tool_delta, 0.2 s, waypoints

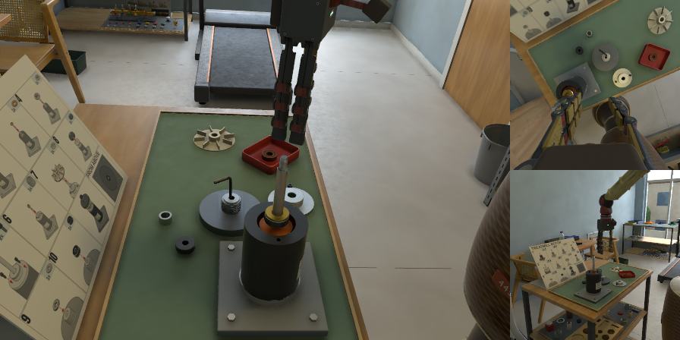R 77 298 559, -1 100 -1, 34 1 94, 58. Base. Camera 568, 4 57 82, 100 -6 0

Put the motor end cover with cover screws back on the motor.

R505540548499500535500 B500500500
